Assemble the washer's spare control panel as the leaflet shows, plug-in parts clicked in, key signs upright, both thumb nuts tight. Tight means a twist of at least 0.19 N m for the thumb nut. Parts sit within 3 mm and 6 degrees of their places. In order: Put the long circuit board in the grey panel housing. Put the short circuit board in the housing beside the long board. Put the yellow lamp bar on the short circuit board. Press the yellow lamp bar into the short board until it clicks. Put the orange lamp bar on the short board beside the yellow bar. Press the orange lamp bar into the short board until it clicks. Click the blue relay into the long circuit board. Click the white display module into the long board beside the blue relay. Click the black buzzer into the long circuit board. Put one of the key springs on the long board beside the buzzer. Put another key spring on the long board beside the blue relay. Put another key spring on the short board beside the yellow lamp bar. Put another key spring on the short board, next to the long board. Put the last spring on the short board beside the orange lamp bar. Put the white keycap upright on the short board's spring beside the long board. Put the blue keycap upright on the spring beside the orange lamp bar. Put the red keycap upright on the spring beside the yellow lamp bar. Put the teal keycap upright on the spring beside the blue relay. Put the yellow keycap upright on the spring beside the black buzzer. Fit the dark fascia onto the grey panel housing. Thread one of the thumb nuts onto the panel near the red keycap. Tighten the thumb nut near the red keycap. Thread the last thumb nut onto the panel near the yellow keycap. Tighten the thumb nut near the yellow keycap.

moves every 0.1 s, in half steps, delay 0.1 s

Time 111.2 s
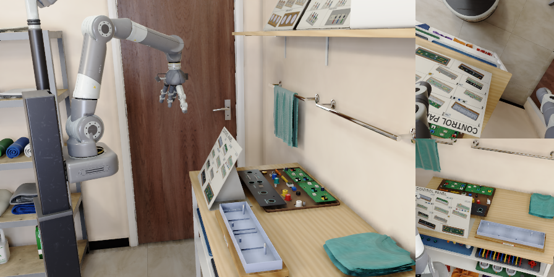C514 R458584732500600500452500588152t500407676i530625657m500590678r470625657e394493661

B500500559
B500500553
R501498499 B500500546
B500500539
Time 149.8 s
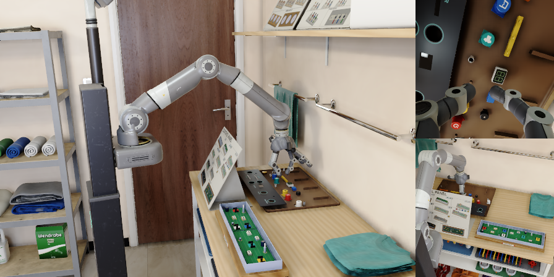C514 R585662706506600500594494533018t500476676i530625657m500518678r470624657e499538700

R513520572503522499500t500503499i500500501m500496499r500500501
R516520551503512499500t500509497i500495504m500490496r500494505
R516518532t500500501i500499500m500501500r500499501
R510512516t500503499i500498501m500496498r500499500
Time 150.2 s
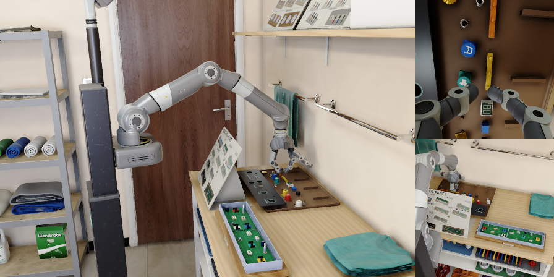C514 R588667722506600501599493514008t500480675i530623659m500512676r470623659e500546709

R505506509t500499502i500503497m500507503r500505496
R502502505t500500501r500505496
R503500503i500502499m500506502r500505496
Rr500503497
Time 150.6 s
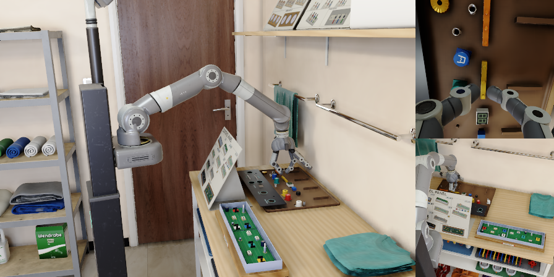C514 R590668725507600501599493514008t500481675i530623658m500513677r470620661e501549710

Ri500501500
Rr500502498
R500500500
hold
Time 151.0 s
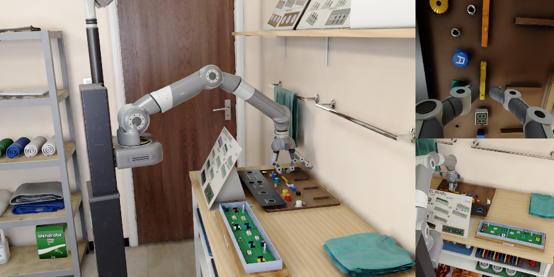C514 R590668725507600501599493514013t500481676i530625657m500517678r470622660e501549710

hold
R500514500
R499528502500498500500
R499534502
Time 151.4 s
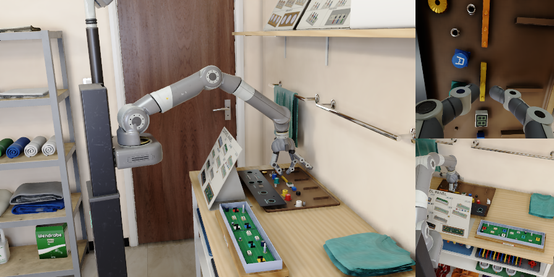C514 R590671725507600501599493514013t500481676i530624658m500517678r470623659e501550711

R500530500
R498520499
R498512499
hold
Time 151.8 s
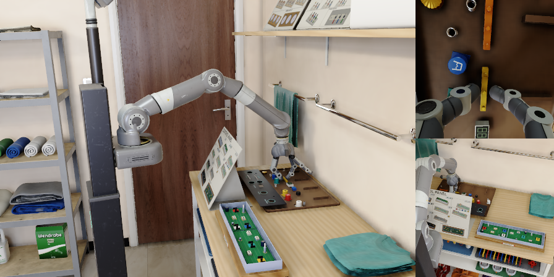C514 R590676725507600501599493515013t500481676i530624658m500517678r470623659e503554711

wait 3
Rt500504500i500501499m500496500r500502498
Rt500505500m500495500
Rt500505500m500495500
Rt500505500m500495500
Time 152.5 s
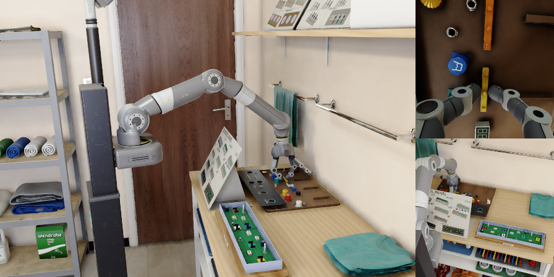C514 R590676725507600501599493515008t500483676i530623658m500514678r470622659e503554711

Rt500504498i500500499m500492497r500501499
Rt500510495i500497503m500484492r500498502
Rt500514493i500493505m500477488r500494505
Ri500492506r500492506
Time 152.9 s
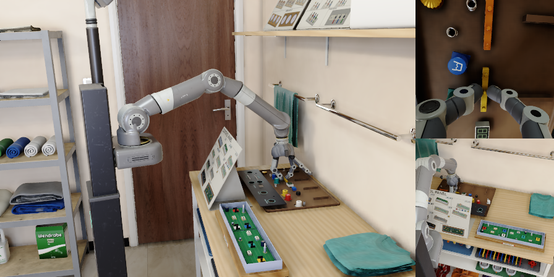C514 R590676725507600501599493515005t500485676i530621660m500513678r470621660e503554711

R500500500t500515493i500492506m500478489r500492506
Rt500514494i500492505r500494504
Ri500492505r500498501
R500498500i500492505
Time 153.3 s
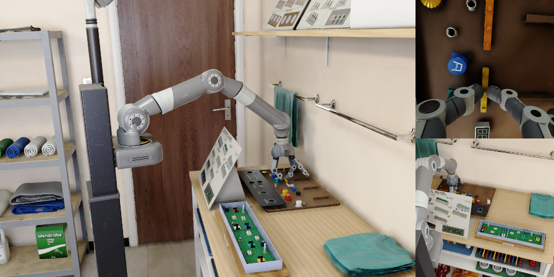C514 R590677725507600501599493515003t500486675i530611668m500512678r470608670e503554711

R500488500i500492505r500503498
R501474498
R498454495
R495444482
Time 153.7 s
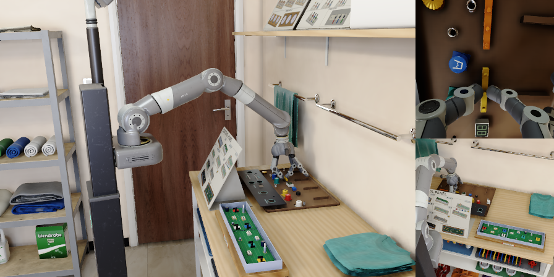C514 R590674725507600501599493515003t500486675i530601674m500512678r470604673e502552711

R484454444
R470476401
R466488381
R464490380499500502500
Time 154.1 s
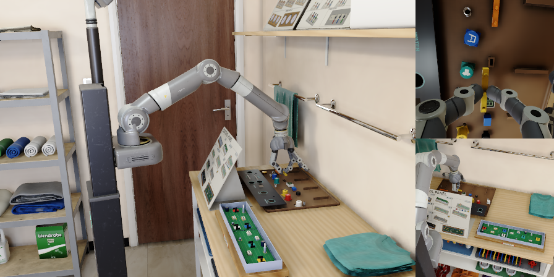C514 R587665717507600501599492515003t500486675i530600674m500512678r470605672e499541704

R463492382
R465494383e490468449
R464494380
R464494380
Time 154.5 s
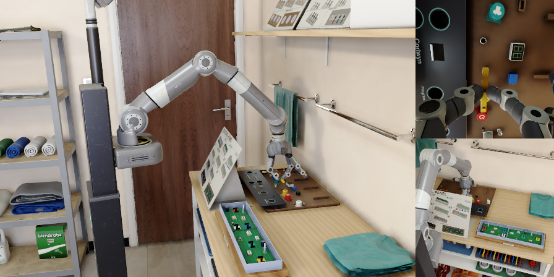C514 R578663686507600501599493515003t500486675i530600674m500512678r470605672e497532692

R464494380
R464492380
R464492382497502501500
R461494383
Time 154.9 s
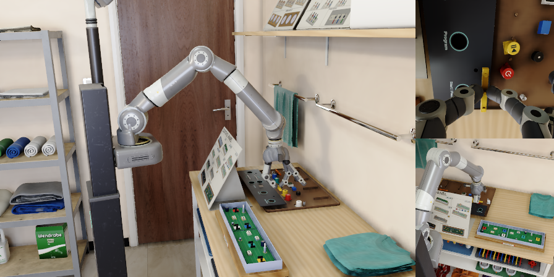C514 R570661660507600501599493515003t500486675i530600674m500512678r470605672e494526677

R456494385
R451492385
R445492389
R437494397
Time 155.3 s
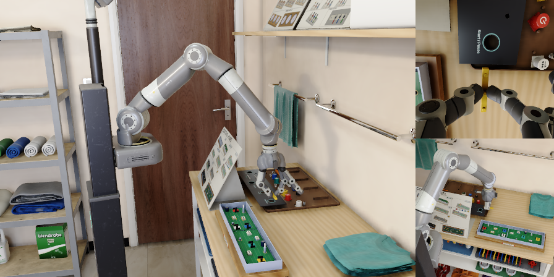C514 R560660634507600500599493514003t500486675i530600674m500512678r470605672e490523664

R418494414
R402496440499500502500
R395496481
R398502511
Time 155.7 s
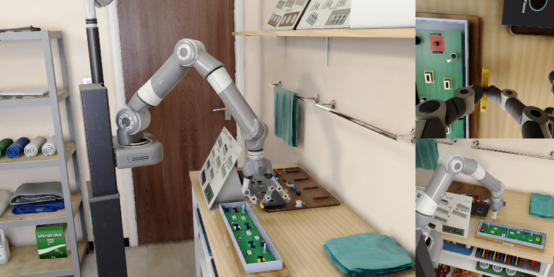C514 R543659615507600500599493514003t500486675i530600674m500512678r470605672e482518653

R415510512
R435516497
R459518484499500502500
R478518481
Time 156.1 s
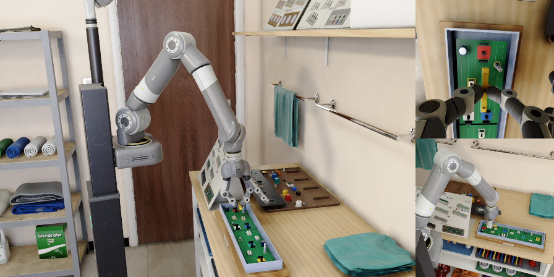C514 R523661615507600500599493515003t500486675i530600674m500512678r470606672e473511651

R491512487
R496506489
R498502495
R498502499
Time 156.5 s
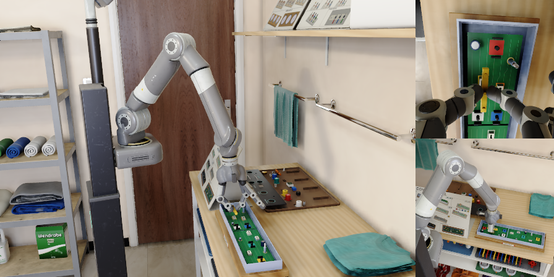C514 R520663612506600499599494514003t500486675i530600674m500512678r470606672e473513648

hold
hold
hold
R500510500499500497500
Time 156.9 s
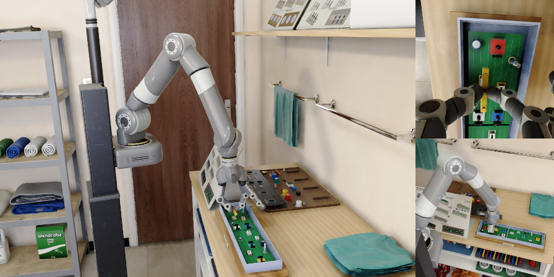C514 R520664612506600499599494514003t500486675i530600674m500512678r470606672e474513648

R498518499
R498520499
R500518500
R500512500501500498500
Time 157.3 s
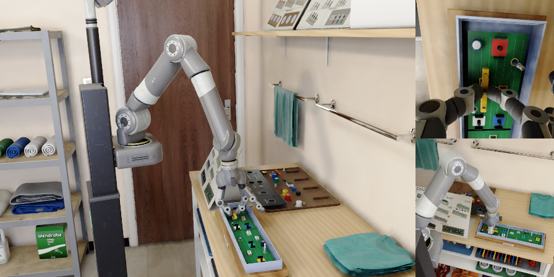C514 R520667612507600499599493515003t500486675i530600674m500512678r470606672e475514647

R500506500
hold
hold
R500500500
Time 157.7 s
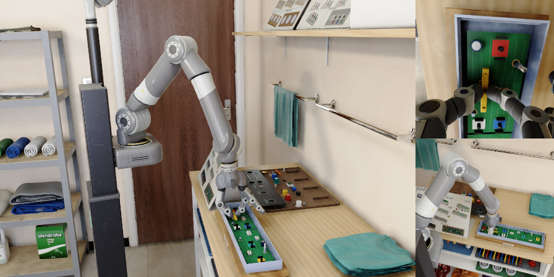C514 R520669612508600499599492515003t500486675i530600674m500512678r470606672e475515645

hold
Rt500511495i500499500m500483492r500502499
Rt500504499m500494498r500501500
Rt500499500i500501500m500501500
Rt500498500m500502500
Rt500497500m500502500
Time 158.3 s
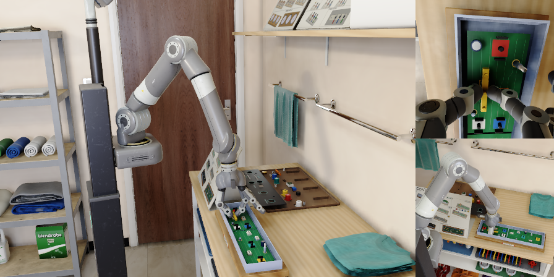C514 R520669612508600499599492515005t500485676i530600674m500513678r470606671e475515645

Ri500499500
hold
Ri500507496m500501500r500506496
Rt500499500i500515491r500512491
Ri500515490m500501500r500509493
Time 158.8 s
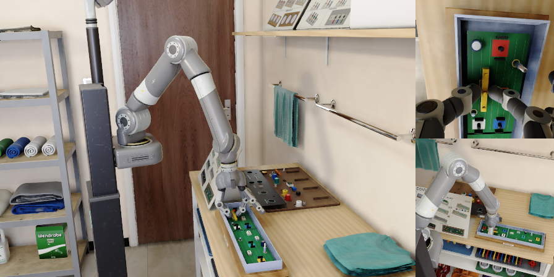C514 R520669612508600499599492515010t500482676i530601674m500515678r470606671e475515645

R500496500t500499500i500510493m500501500r500512490
R502490501501500503500i500505496r500512490
R503484499502500505500i500506496
Ri500505496r500508494
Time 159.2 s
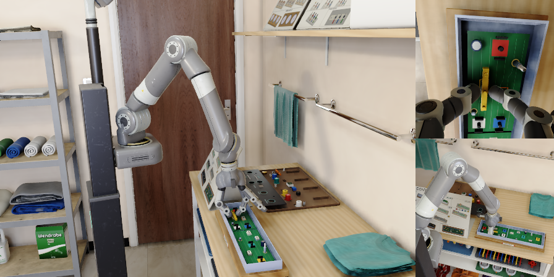C514 R520668612507600500599493515012t500481676i530615665m500516678r470615665e475515646

R500496500501500503500i500505495r500507494
Ri500507494r500505496
Rr500503497
Rt500504500m500495500
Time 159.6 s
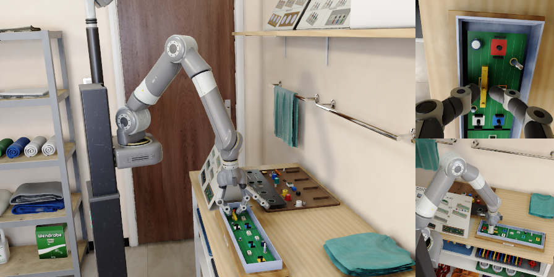C514 R520666612505600501599495515012t500481676i530620662m500517678r470624658e475515647

Rt500505500
Rm500495500
Rt500505500m500494500
Rt500505500m500494500
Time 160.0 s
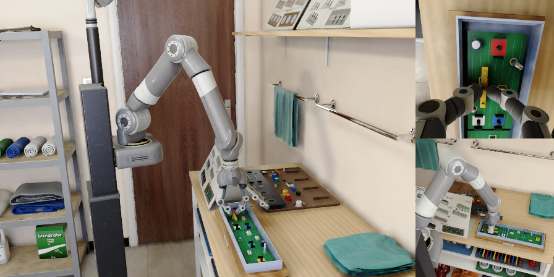C514 R520666612505600501599495515004t500485676i530625657m500512678r470621660e475515647

Rt500505500
Rt500504498i500499500m500492496r500503497
Ri500498502r500501499
R500502500t500505498i500497503m500491496r500500499
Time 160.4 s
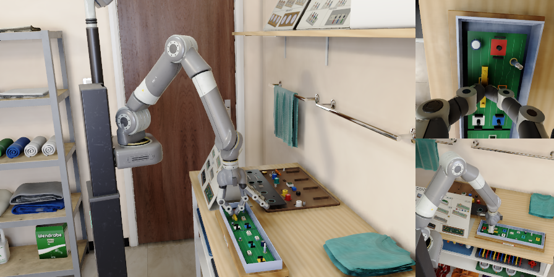C514 R520666612505600501599495515000t500489676i530624657m500508679r470621660e475515647

Ri500495504m500493498r500501499
Ri500497502r500501499
Rt500505498i500498501
R498504499i500498502
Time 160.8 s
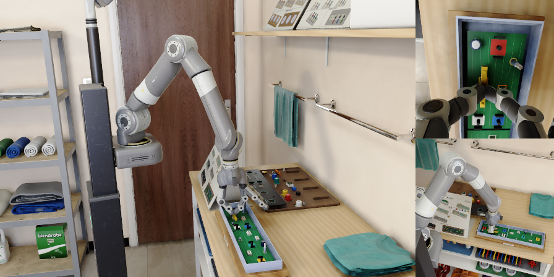C514 R520666612505600501599495515000t500490675i530619661m500506677r470617663e475515647

R498510499t500504498
R500516500
R500522500i500499500
R497530501i500501499
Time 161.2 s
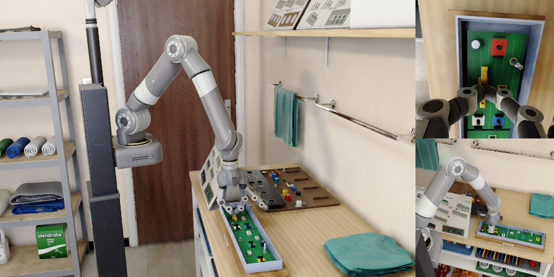C514 R520667612505600500599495515000t500490675i530618663m500505677r470617664e476515646

R497534501i500500499
R499536502
hold
hold
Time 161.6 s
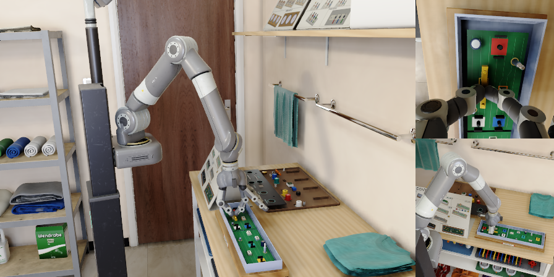C514 R520668611506600500599494514000t500489675i530617663m500508677r470617664e476516646

R499528502
R499520502
R499514502
R499510502
hold
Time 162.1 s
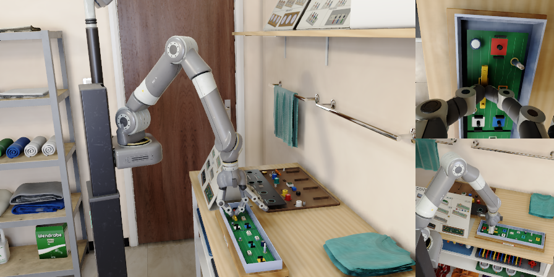C514 R520667611505600500599495514000t500489675i530617663m500508678r470617664e476515646

hold
R499496502t500503500i500500501m500493498r500502498
R503478503t500501500i500500501m500498499r500501499
R521458507t500499500i500499500m500502500r500501499
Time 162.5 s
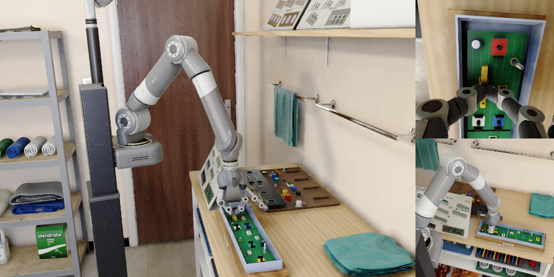C514 R520666612505600501599495515000t500490675i530618662m500506678r470616664e475515647

R545446516t500491500i500503498m500510500r500505496
R582466528t500492501i500506495m500509500e525506538
R611490537500500500500i500506495r500509493e550530534
R622502540r500505496e557540528
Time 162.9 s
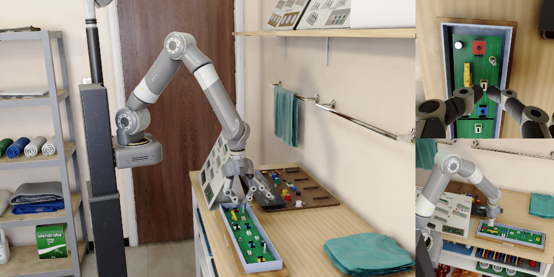C514 R527658614505600501599495514003t500486675i530620661m500512678r470616665e476513653

R620500541r500505495e556544528
R616500550t500499500i500503497r500503497e552546530
R610502563e549544533
R598504580i500503497e541538541
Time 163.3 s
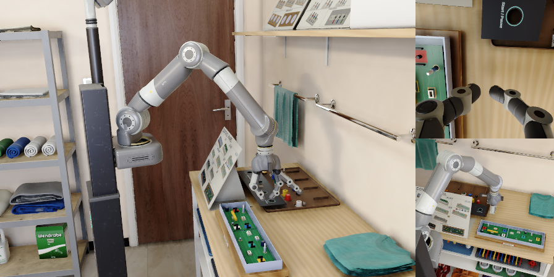C514 R557657625504600501599495514012t500482676i530619662m500517678r470623659e489523660

R583504593500500496500i500503497r500501499e536534547
R566506605i500503497
R553506614i500503497
R540506619i500504496
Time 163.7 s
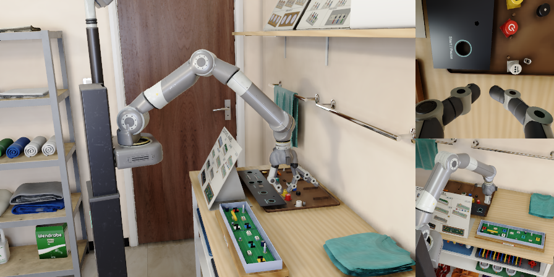C514 R575658642505600501599495514012t500481676i530617663m500517678r470624657e497531670

R528506623
R518506625i500506495
R511508626
R505508625
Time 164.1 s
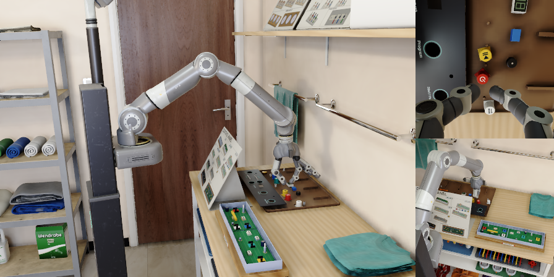C514 R583660673506600500599494514012t500481676i530616665m500517678r470625657e499534684

R500508625i500505496
R499508627i500505496
R499508627i500505496
R497508626501500498500i500504496
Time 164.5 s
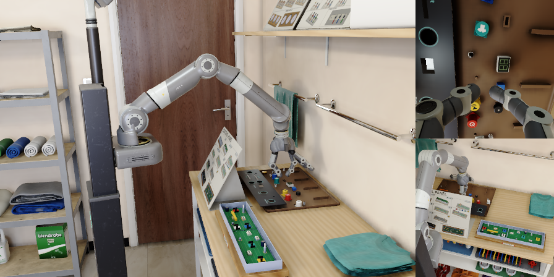C514 R584661697506600500599494514012t500481676i530620662m500517678r470625657e498537699

R498508624
R498506620
R500508612
R505512595
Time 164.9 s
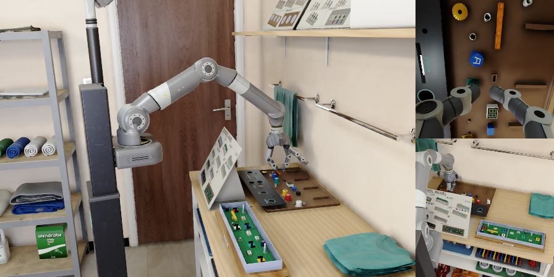C514 R583663726507600500599493514013t500481676i530624658m500517678r470625657e496542713

R507516576
R509518552
R512516532
R510512518
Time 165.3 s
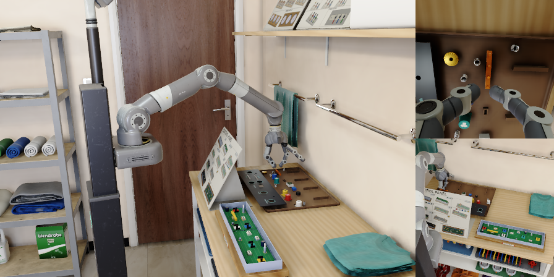C514 R585667746507600500599493514013t500481676i530624657m500517678r470625657e497551721

R507506510
R502504505
R501502503
hold
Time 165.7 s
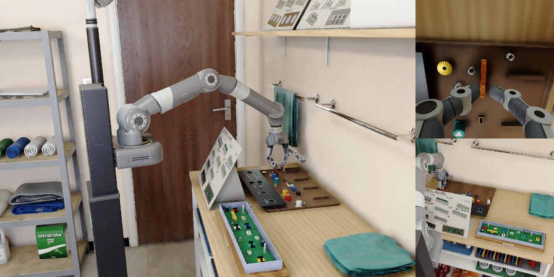C514 R586669749507600500599493514013t500481676i530624657m500517678r470625657e498554722

hold
hold
R500514500
R500528500
R500532500
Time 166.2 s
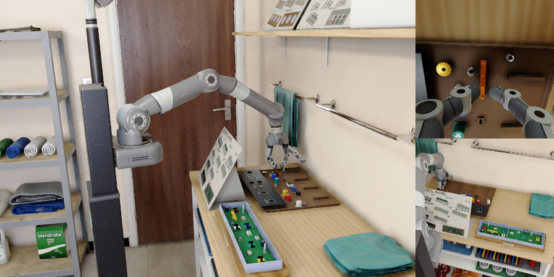C514 R586670749507600501599493514013t500481676i530624657m500517678r470625657e498555722

R500528500
R500520500
R500512500
hold
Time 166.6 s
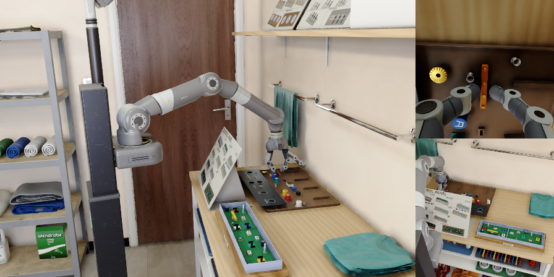C514 R586676749507600501599493514013t500481676i530624657m500517678r470625657e499559722

R498502499
hold
Rt500499500
Rt500503500m500495500
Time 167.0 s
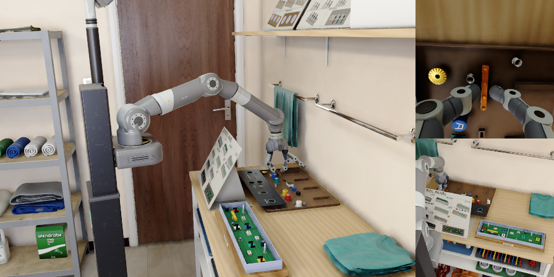C514 R586677749507600501599493514012t500482676i530624657m500517678r470625657e500559722

Rt500504501
Rm500494500
Rt500499500m500499499
Rt500505498i500498502m500490496r500498502
